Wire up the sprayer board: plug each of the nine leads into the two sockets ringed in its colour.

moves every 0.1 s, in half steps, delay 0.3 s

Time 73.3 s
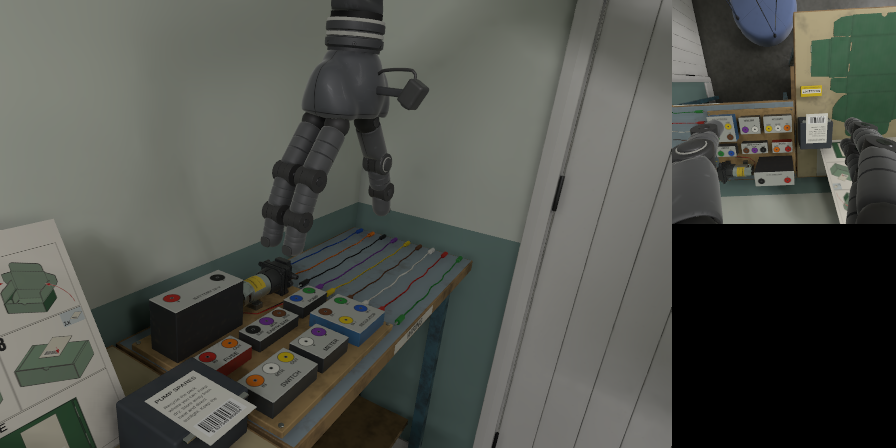C519 R504536378501600500437500422152t500408677i515590678m485590678e582414446

R500498497
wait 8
Rt500501500i500499500m500499500
R501492496t500509500i500491500m500491500
R501488496t500512500i500488500m500488500
R501490496t500511499i500489499m500489499
Rt500508499i500490499m500490499
Rt500506500i500489500m500489500
Rt500506500i500488500m500488500
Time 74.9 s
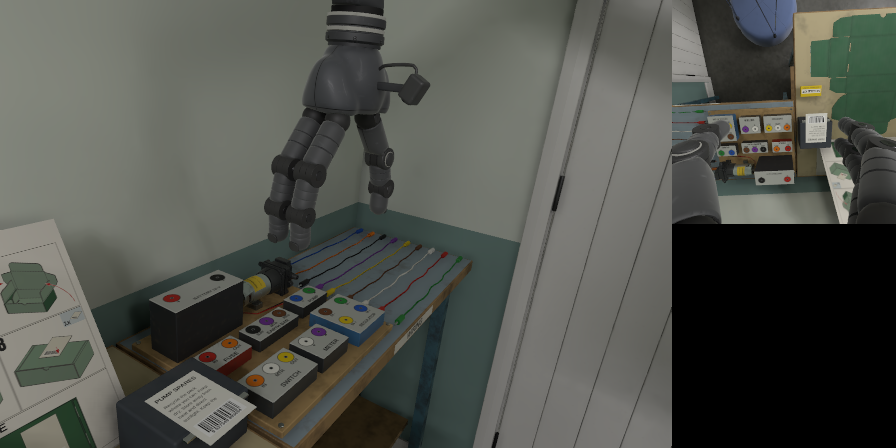C519 R504535378501600500437500422138t500419677i515579679m485579679e583414446

Rt500506500i500488500m500488500
Rt500507500i500488500m500488500
R501496496t500508500i500488500m500488500
R502496494t500509500i500488500m500488500
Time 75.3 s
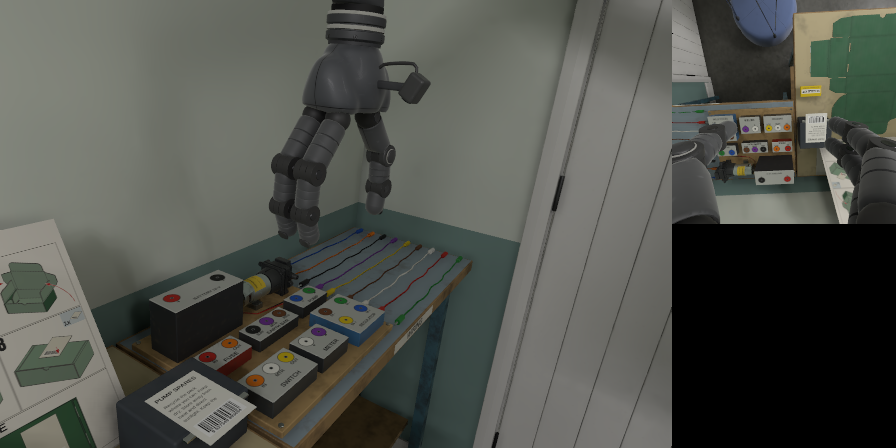C519 R504535378501600500437500422116t500427677i515566678m485566678e583413446

Rt500509500i500488497m500488497
Rt500509500i500488492m500488492
R500498497t500509500i500487486m500487486
Rt500510500i500488486m500488486
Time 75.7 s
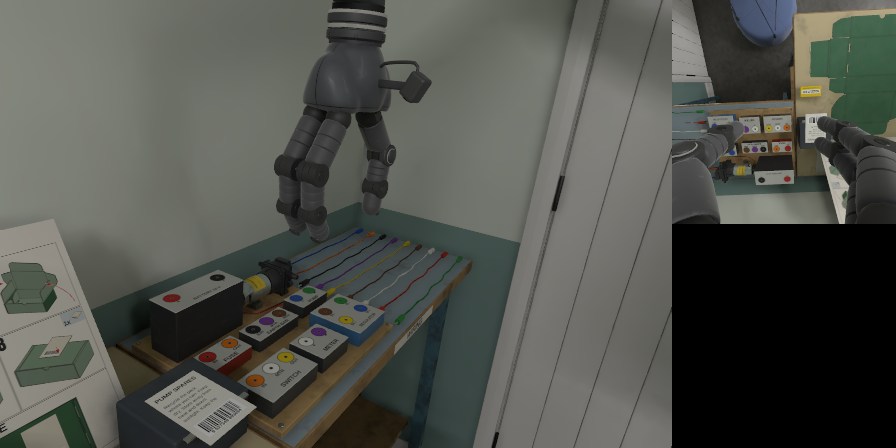C519 R504534378501600500437500422092t500437677i515551678m485551678e583413446

Rt500510496i500489490m500489490
R501494496t500512490i500490495m500490495
R501484496t500512486i500491499m500491499e497488497
R500470497t500513486i500495500m500495500e497474497
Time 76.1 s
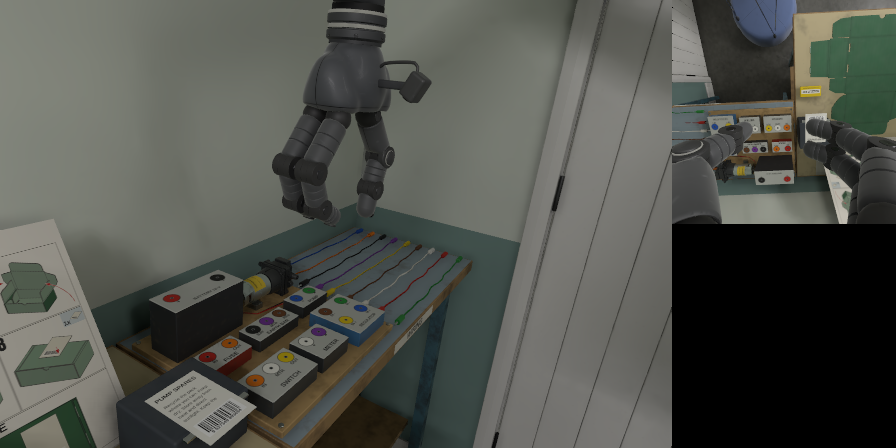C519 R504534378501600500437500422063t500449677i515534663m485534663e583413446

R500458497t500510491i500495500m500495500e497466500
R501450496t500507496i500496500m500496500e500462500
R501452496t500505499e500462500
R501460496t500505500i500498500m500498500e497466500
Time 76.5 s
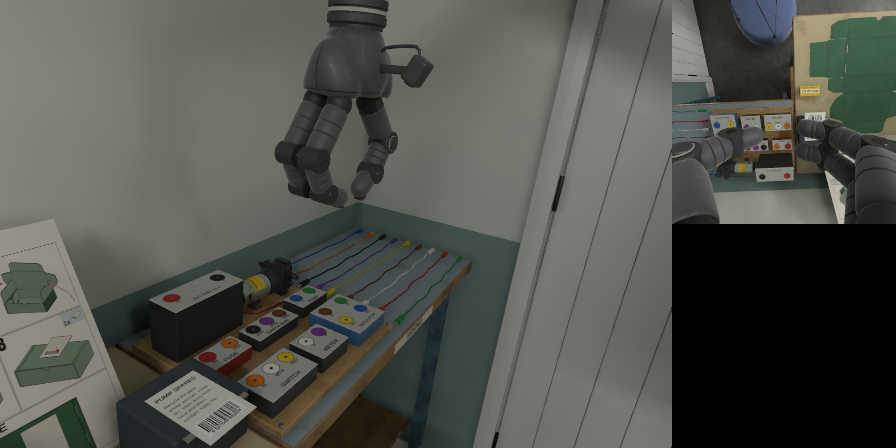C519 R504530378501600500437500422037t500465661i515525660m485525660e583410445

R500458497t500508500e497464500
R500456497t500506498i500496498m500496498e497464500
R501458496t500511495i500491496m500491496e497464500
R501458496t500499500i500499500m500499500e497462500
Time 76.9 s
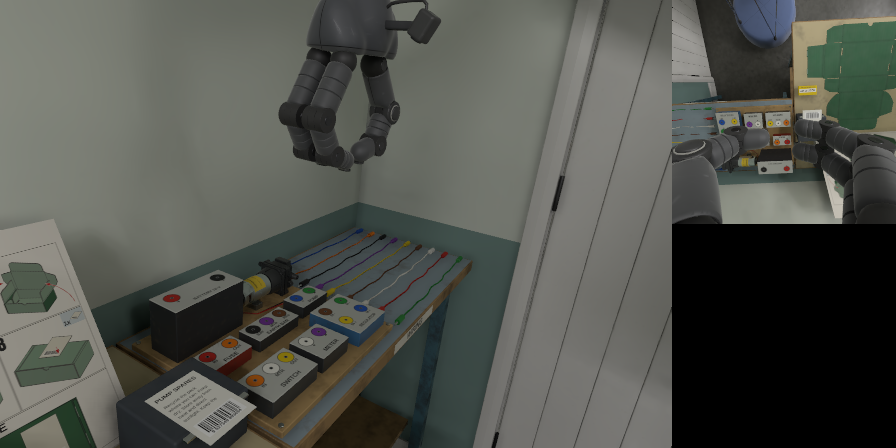C519 R504520378501600500437500422026t500473658i515521660m485521660e583400445

R500454497t500499502i500503502m500503502e498460499
R501458498e497464500
R503458497i500503501m500503501e497464500
R501460496e496464499
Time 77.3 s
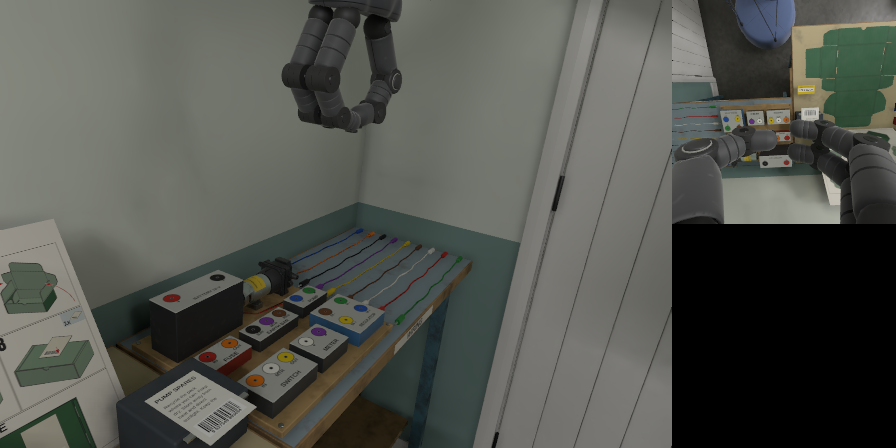C519 R504510378501600500437500422015t500479656i515516658m485516658e583391445

R501470496e493470499
R500484497e494484501
R500494497e497498500
Re498504499
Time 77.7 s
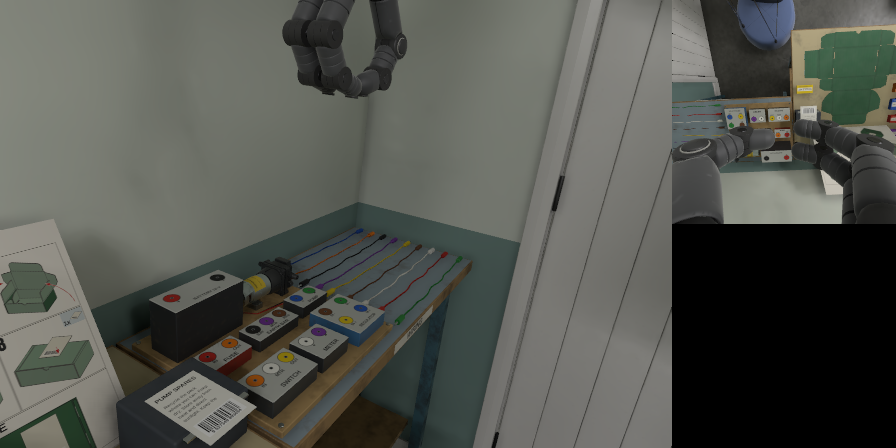C519 R504502378501600500437500422020t500478658i515520660m485520660e583382445

hold
hold
hold
B499498503
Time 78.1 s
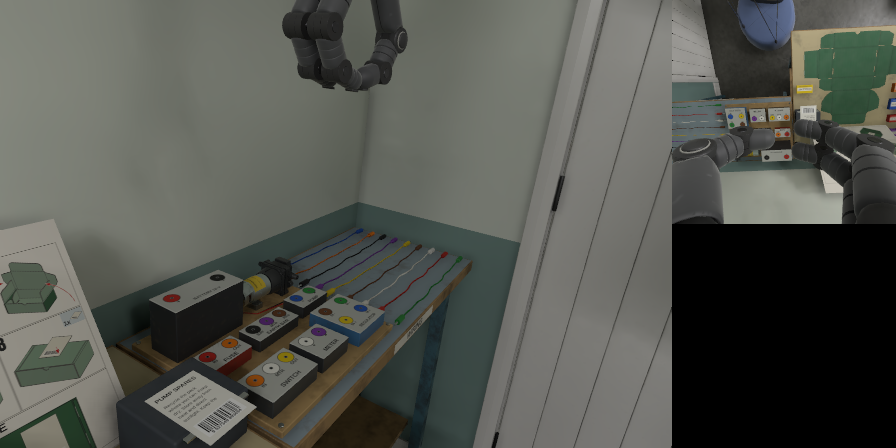C519 R504501378501600500437500422020t500478658i515521660m485521660e583379445

B497490512
B494480525
B492470538
B490461549
B488454558
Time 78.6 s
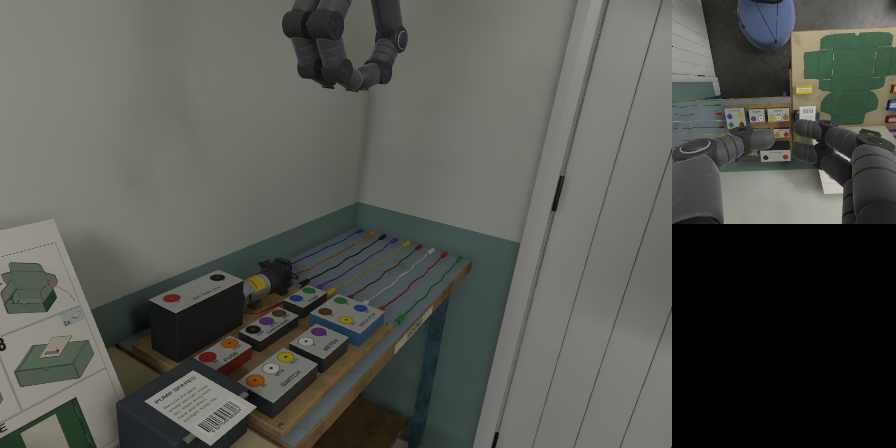C519 R504501376501600500438500421020t500478658i515521660m485521660e582379445

B487449564
R501498499 B487446567
B487446568
B487448566
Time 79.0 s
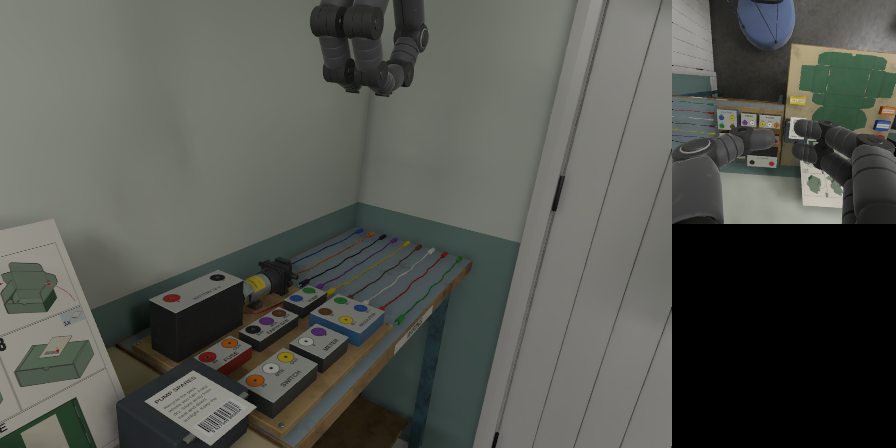C519 R511501363501600500450500413020t500478658i515521660m485521660e578379442

B487452560
B489458552
B491466542
B493475531
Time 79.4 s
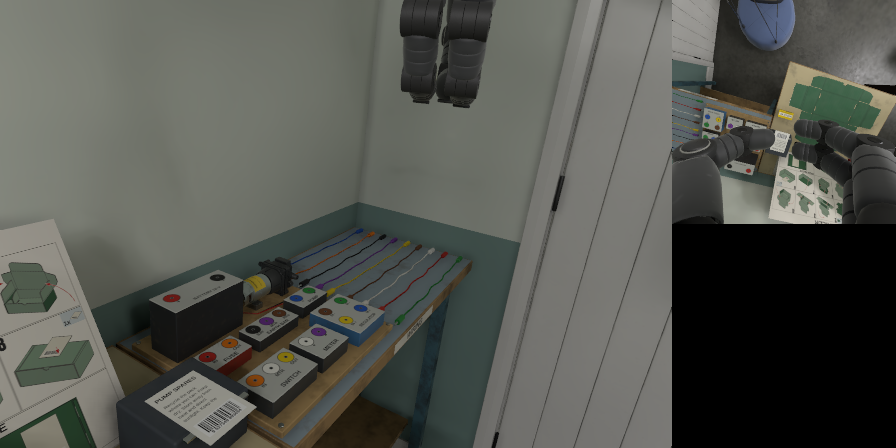C519 R523501346501600500469500405020t500478658i515521660m485521660e572379437

B496485518
hold
hold
hold
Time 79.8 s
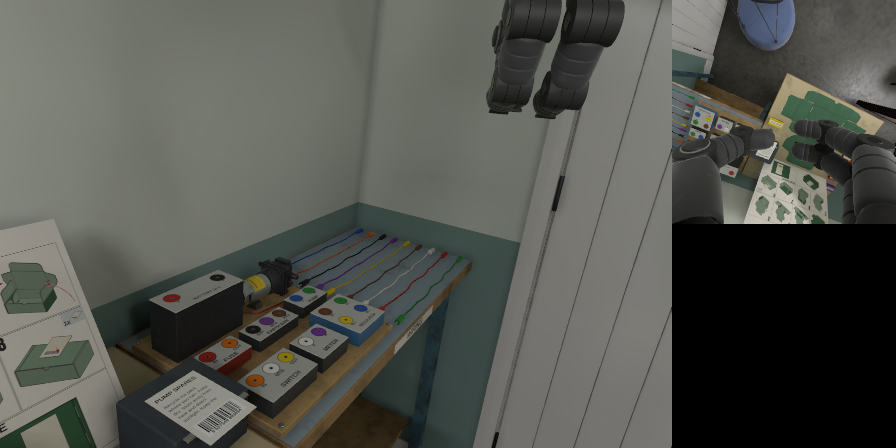C519 R533501337501600500482500402020t500478658i515521660m485521660e569379433

hold
hold
hold
hold
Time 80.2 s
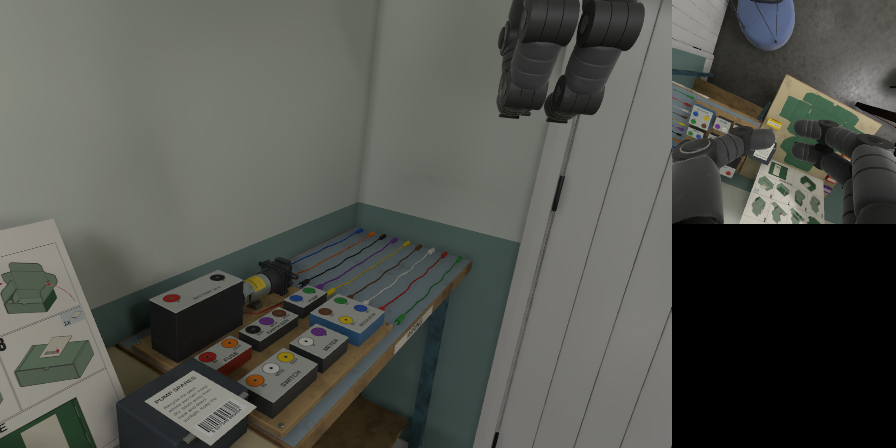C519 R533501335501600500483500401020t500478658i515521660m485521660e569379433

hold
hold
R488518503490508502500
R473538513478518504500
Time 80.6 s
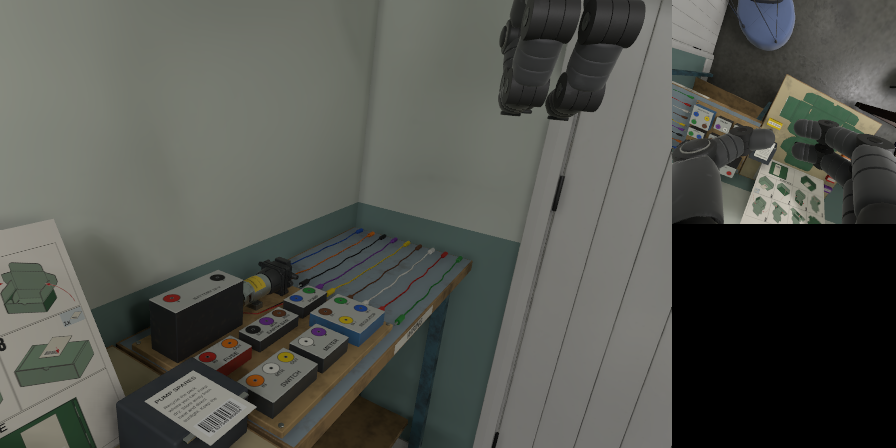C519 R534501336501600500483500401020t500478658i515521660m485521660e569379433

R461552526468526506500
R456560530462532508500
R459564531462536508500e503606630
R462562528462538508500e513608626
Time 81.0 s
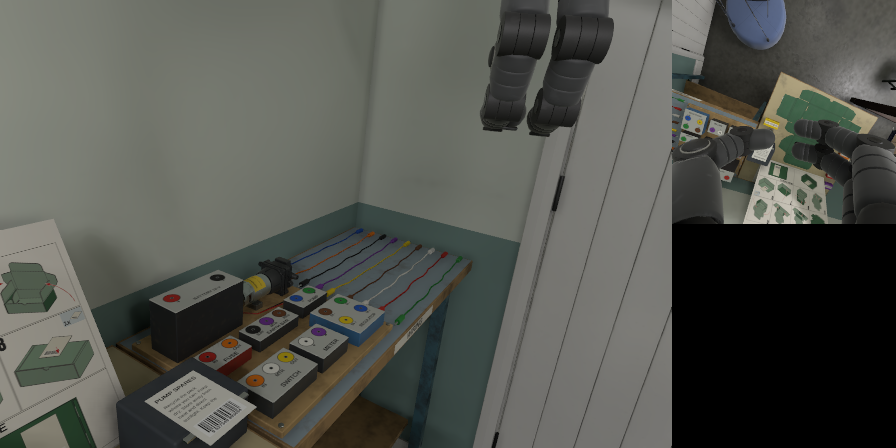C519 R530505337499600493477493403020t500478658i515521660m485521660e568385441

R464558525462538508500e520612619
R468558523462538508500e527614608
R468558523464540507500
R470554522464540507500
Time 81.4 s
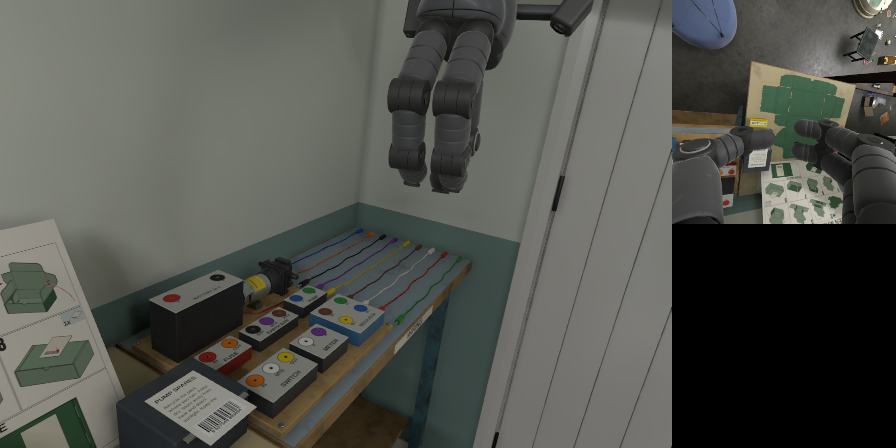C519 R520519343489594468454466418020t500478658i515521660m485521660e568407468

R472554522464542507500
R476552522466542507500e543612571
R478550521466544507500e544608558
R480546521468546506500
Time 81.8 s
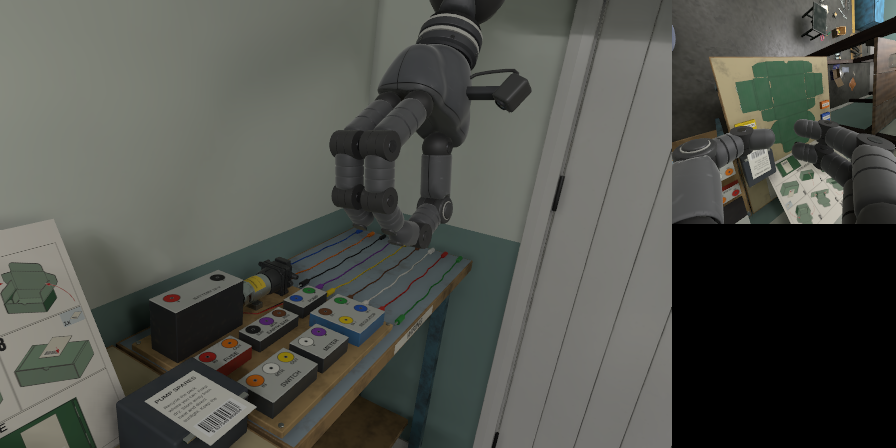C519 R512531347472582450436446446020t500478658i515521660m485521660e574430488

R483544524470546505500
R482542526472546505500e543598533
R484540530474546504500e539588523
R486538531475548501500e538588515
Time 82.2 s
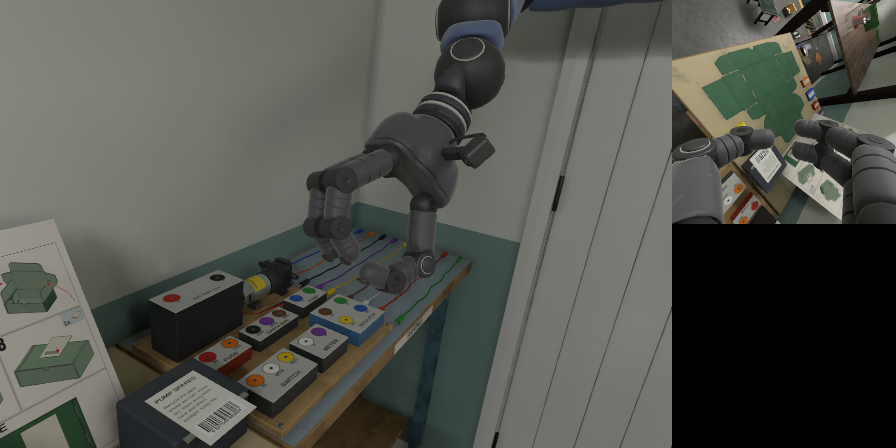C519 R506542352452568445426435484020t500478658i515521660m485521660e582453500

R488534530475548501500e535584508
R489532532474548499500e531576503
R492530533476548499500e529574497
R492528533476548499500e525568492
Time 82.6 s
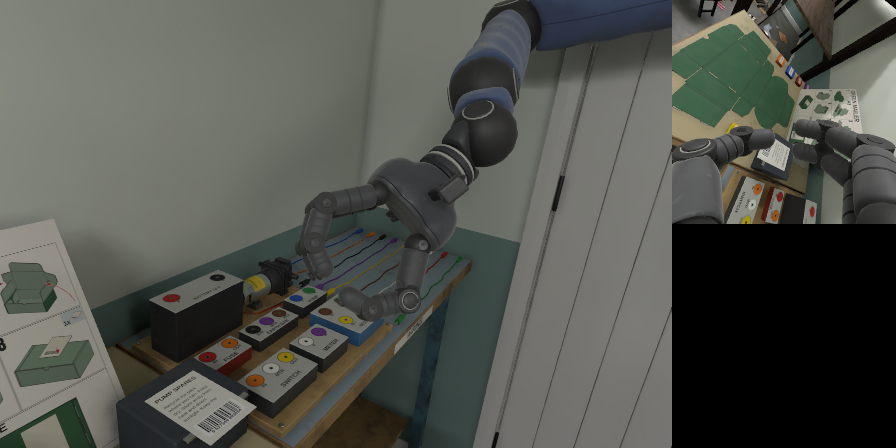C519 R502551359433557453428435523020t500478658i515521660m485521660e590472504

R493526533475548497500e523564489
R496524534475548497500e520560486
R499522537475548497500e519556484
R502520538475548497500e519554482
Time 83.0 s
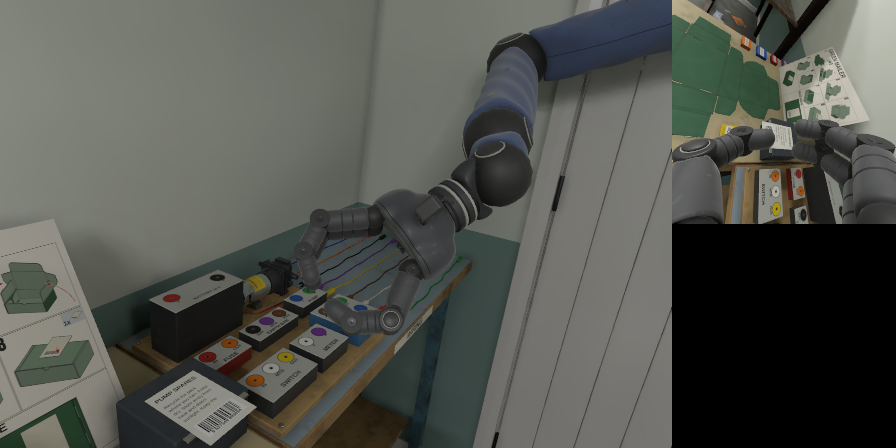C519 R499558367420552469441444558020t500478658i515521660m485521660e596487504

R505518539477548496500e518550480
R507518540477548496500e516548481
R510516541477548496500
R511514545476550494500e531562479
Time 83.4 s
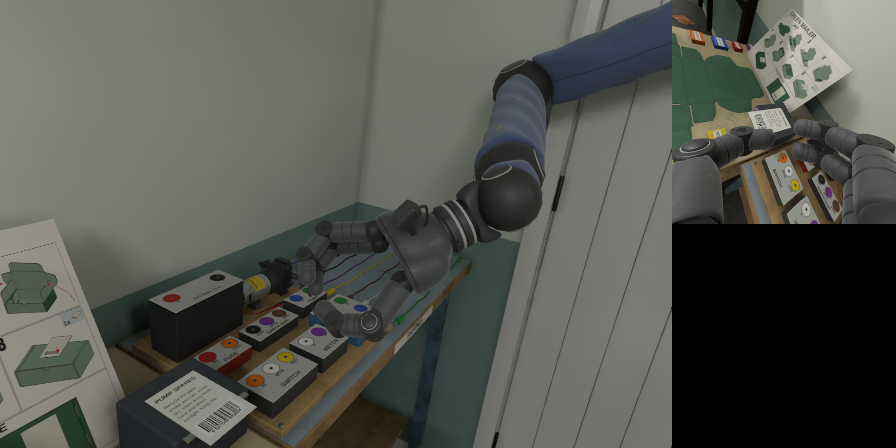C519 R498563376415551489465460584020t500478658i515521660m485521660e600499501

R513512549475550497500e530556478
R514512548475548497500
R516512545477548496500
R516510545477548496500
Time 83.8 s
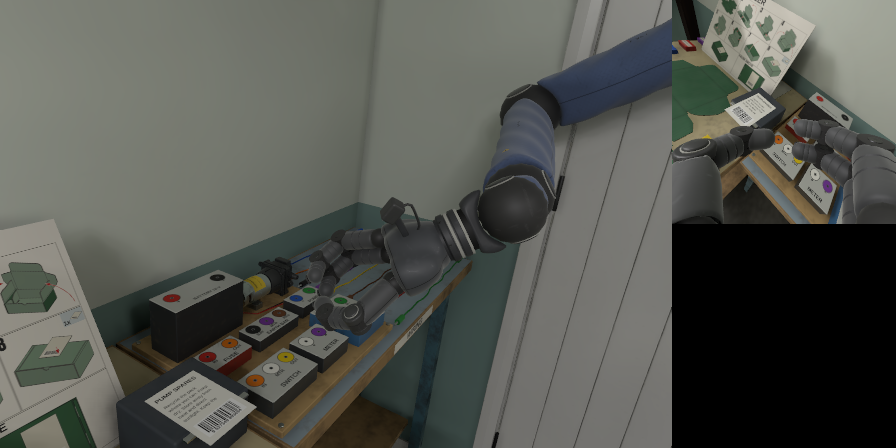C519 R500567386417555509496477597020t500478658i515521660m485521660e606512497

R514508546477548496500
R514510548474548495500
R514510548474546495500
R514512548474546495500
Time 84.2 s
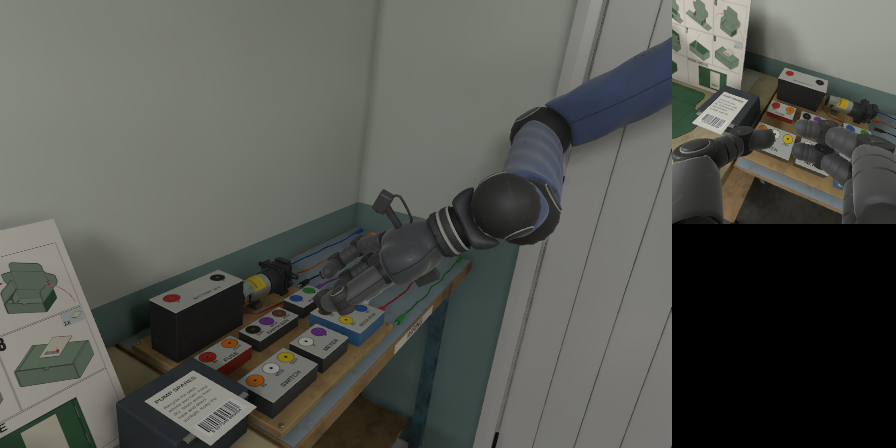C519 R503570398426562526531496595020t500478658i515521660m485521660e611521493

R513512551474546495500
R512514553473546496500
R514516557473544496500
R517516560473544496500
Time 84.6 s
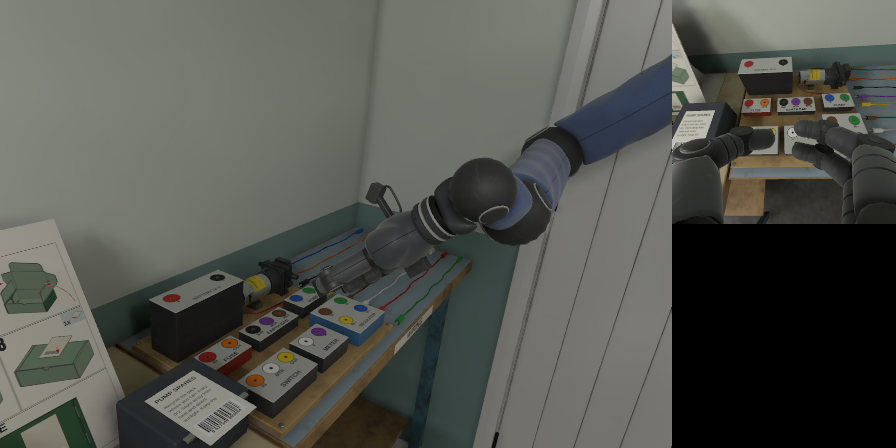C519 R506573409440571536561512578020t500478658i515521660m485521660e618530488

R519516566473544496500
R521518569473544496500
R525518570471544498500
R528514571471544498500
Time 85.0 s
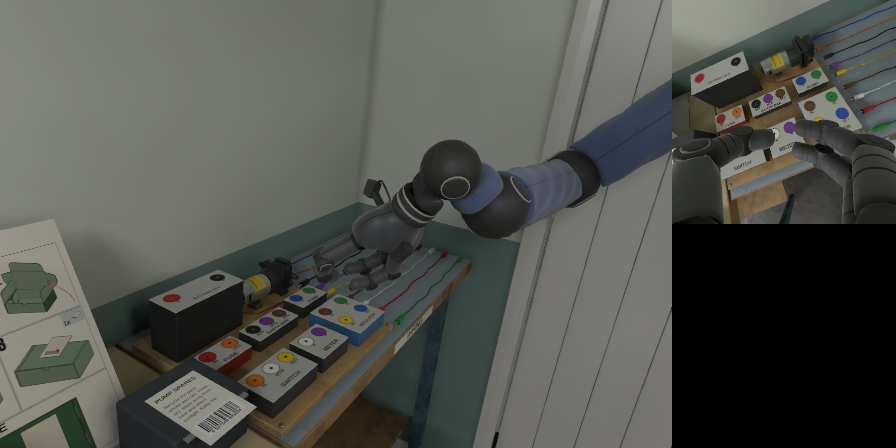C519 R509577422456582537584523550020t500478658i515521660m485521660e627541483

R531512574471544498500
R532514576472544500500
R536518576472544500500
R542524574474544499500
